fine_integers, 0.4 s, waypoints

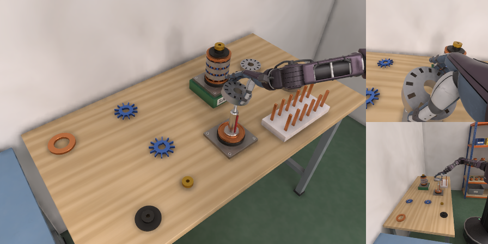R 637 -250 246, 42 40 -81, 80 -58 13, 81, tips 11 -9 102, 23 103 97, 2 96 103, -12 96 100, -26 104 71. Base. Camera 303 453 891, 43 -55 -72, -79 -61 0
63710,-25038,24561,-25075,-13396,-8862,8060,1086,-878,10241,2322,10328,9721,231,9638,10294,-1187,9550,9970,-2589,10415,7079,0,0,0

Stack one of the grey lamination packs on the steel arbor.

63614,-25214,24303,-25560,-13515,-7953,8020,1208,2350,10361,2329,10441,9609,431,7556,10497,-939,8438,10294,-2601,10442,7043,-20,0,2
